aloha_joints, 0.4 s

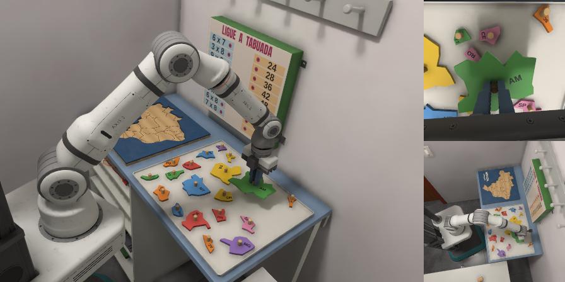R joints 34 38 95 -1 47 -21, 534 -324 844, 0 -1 -100, -22 -98 1, 10. Torso joints 430. Camera -298 -617 1580, 71 41 -57, 56 -82 10
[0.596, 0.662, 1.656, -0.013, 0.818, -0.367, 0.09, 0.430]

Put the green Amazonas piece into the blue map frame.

[0.389, 0.618, 1.728, -0.005, 0.792, -0.090, 0.00, 0.430]
